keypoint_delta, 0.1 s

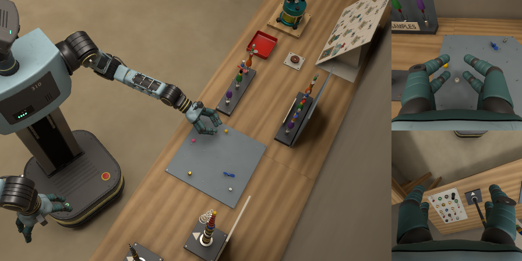R -374 1108 291, 0 100 0, 75 0 66, 112, tips 19 -66 131, 19 66 131, -19 66 131, -19 -66 131. L 141 1396 751, 82 38 -43, -46 0 -89, 24, tips 19 20 131, 19 -20 131, -19 -20 131, -19 20 131. Base. Camera 2239, 4 88 46, 100 -5 0

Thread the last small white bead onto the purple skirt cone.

R500500500 L500507499497499496502499504i500500500m500500500r500499500 B500500500
